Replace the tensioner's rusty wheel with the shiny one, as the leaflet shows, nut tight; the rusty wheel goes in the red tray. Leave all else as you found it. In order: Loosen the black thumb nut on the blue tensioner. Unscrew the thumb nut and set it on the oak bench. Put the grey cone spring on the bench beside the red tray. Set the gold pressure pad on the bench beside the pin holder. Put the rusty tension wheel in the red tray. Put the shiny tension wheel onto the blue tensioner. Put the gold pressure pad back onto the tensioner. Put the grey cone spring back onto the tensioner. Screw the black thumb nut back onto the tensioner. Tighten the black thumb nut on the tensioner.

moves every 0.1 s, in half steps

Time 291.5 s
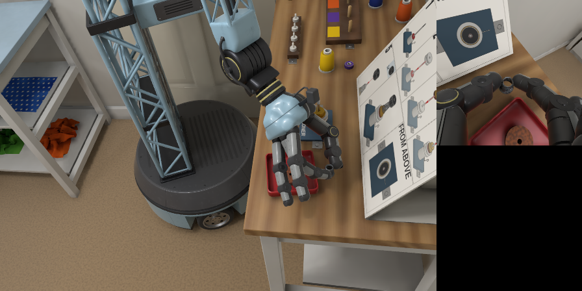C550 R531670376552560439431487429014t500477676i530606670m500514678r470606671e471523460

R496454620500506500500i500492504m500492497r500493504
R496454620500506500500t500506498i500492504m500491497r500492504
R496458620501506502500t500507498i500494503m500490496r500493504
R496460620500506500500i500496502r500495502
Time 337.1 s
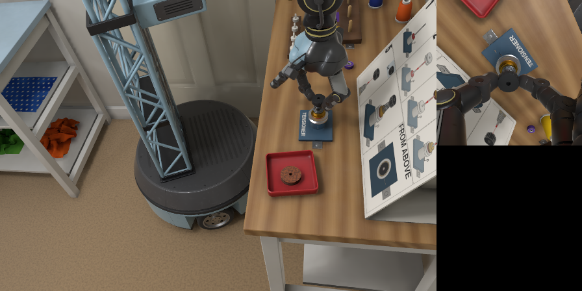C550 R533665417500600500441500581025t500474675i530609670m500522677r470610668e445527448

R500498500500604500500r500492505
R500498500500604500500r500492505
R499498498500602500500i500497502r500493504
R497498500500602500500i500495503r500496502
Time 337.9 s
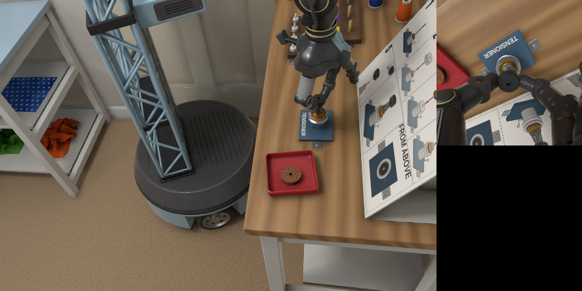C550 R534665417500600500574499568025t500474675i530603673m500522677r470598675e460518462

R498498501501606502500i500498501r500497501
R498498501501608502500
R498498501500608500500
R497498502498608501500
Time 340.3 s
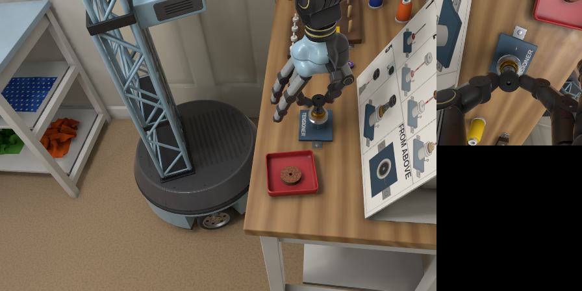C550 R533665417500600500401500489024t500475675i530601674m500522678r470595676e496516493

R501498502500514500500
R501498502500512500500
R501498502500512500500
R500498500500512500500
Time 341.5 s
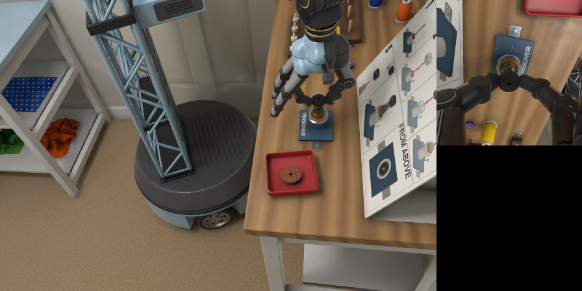C550 R533665417499600500400499503024t500475675i530601674m500522677r470595676e498517494

hold
R500500500500506500500
R500500500500512500500
R500500500500516500500
R500500500500518497500
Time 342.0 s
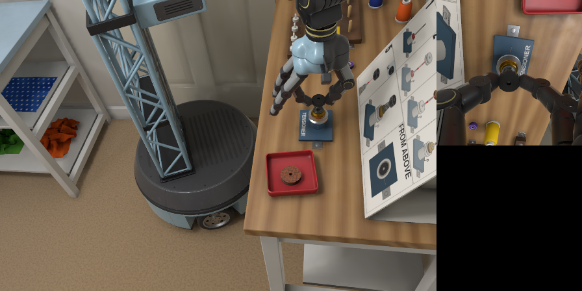C550 R533665417499600500400499509024t500474675i530601674m500522678r470595676e499517494

R500500500500498500500
hold
hold
hold
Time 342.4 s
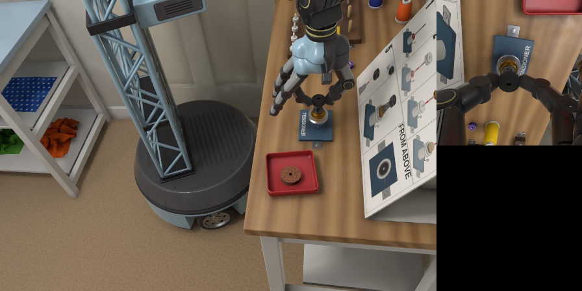C550 R533665417499600500400499507024t500474675i530601674m500522677r470595676e499517494

hold
Rt500519493i500499500m500471488
R500498500t500507498m500488497
Rt500499500i500501500m500499500
Rm500500499
Rm500500499
Rt500499500i500499500m500500499
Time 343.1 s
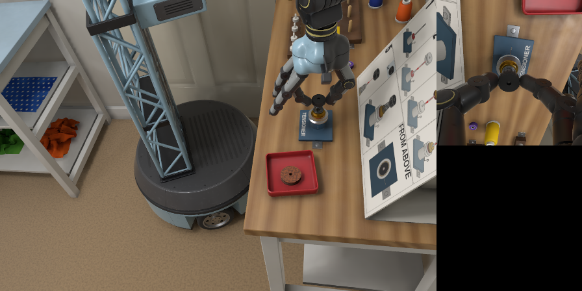C550 R533665417499600500400499507029t500472676i530602674m500525678r470595676e499517495

Rt500498500m500502500
Rt500493500i500507496m500507500r500508496
Rt500489500i500514491m500512500r500519490
R498496501t500488500i500517488m500512500r500520488
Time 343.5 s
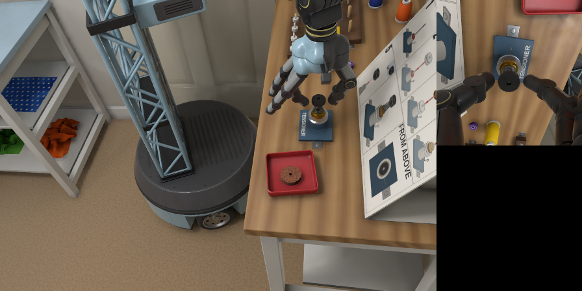C550 R533665417499600500400499508045t500465676i530610669m500533678r470609669e499517494

R498482501t500488500i500512491m500511500r500515489
R500466503497500500500t500488500i500510492m500511500r500506495
R495452511487496502500t500492500r500507495
R488448521475490506500i500505496e472458570
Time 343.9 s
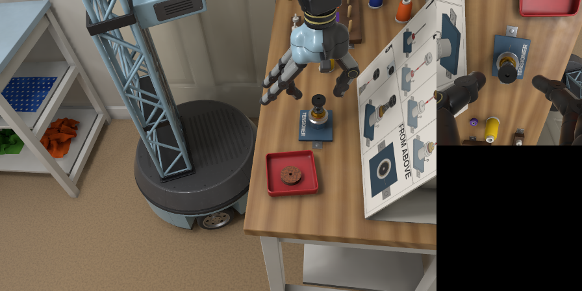C550 R532658418499600494400499506068t500453676i530618663m500545678r470617664e496513499

R484454529469488508500i500505496e470456581
R480462530469488505500i500505496r500507494e473462579
R478468528471490504500i500504496e479468577
R481470529474490504500i500503497
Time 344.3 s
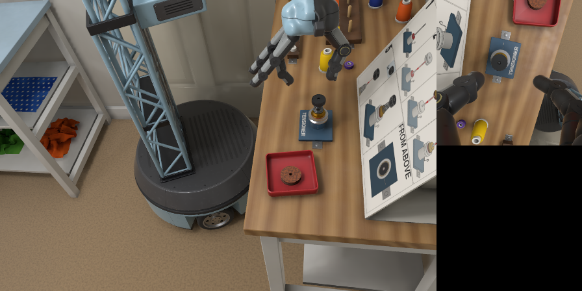C550 R528650423497596474400497499070t500452676i530622660m500546678r470624658e490505514

R482472526477492502500i500503497
R483476525478492501500i500505496
R482478523480494500500
R483478525480494500500i500503497
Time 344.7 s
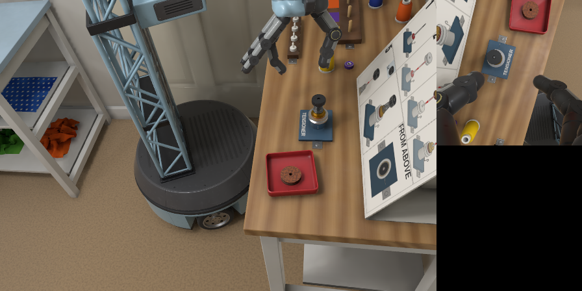C550 R525645428499592460400496494070t500452676i530625657m500546678r470625657e486501526

R484480522482494499500
R486482518483492497500
R486484518483494497500
R486486518483494497500
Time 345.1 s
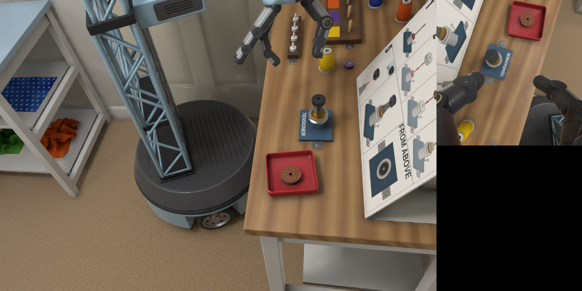C550 R522641431503586450401498489070t500452676i530625656m500546678r470625657e483499537

R489488518483494497500
R487492517481494494500
R486498518477492492500
R489500515481494494500
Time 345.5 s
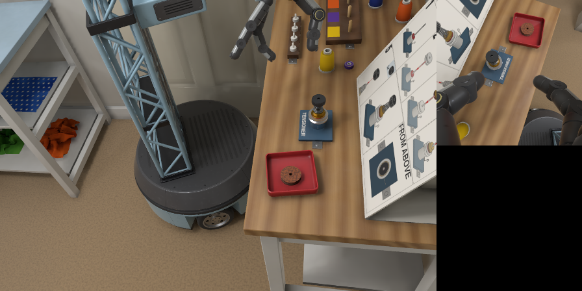C550 R520639434510579439401500484070t500452676i530625656m500546678r470625657e485501551

R494500509488496497500
hold
hold
hold
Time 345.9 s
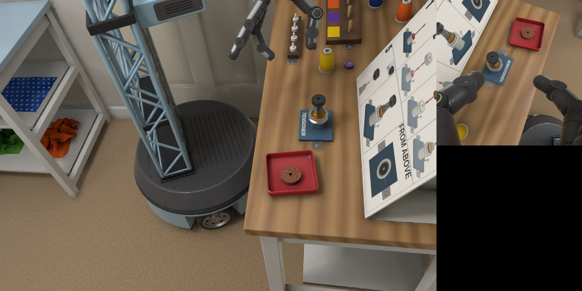C550 R519639435512576437402501483070t500452676i530625656m500546678r470625657e489504556

hold
hold
hold
hold
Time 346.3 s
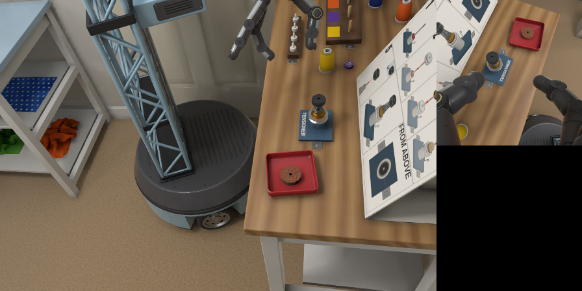C550 R519639435512576437402501483070t500452676i530625656m500546678r470625657e489504556

hold
hold
hold
hold
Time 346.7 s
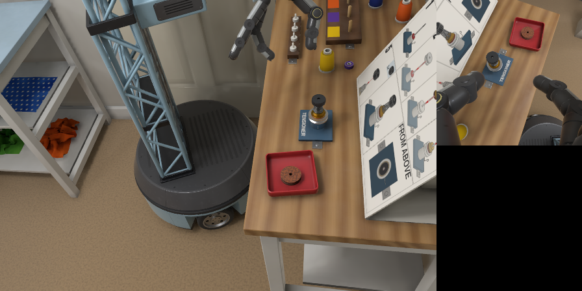C550 R519639435512576437401501483070t500452676i530625656m500546678r470625657e489504556

done
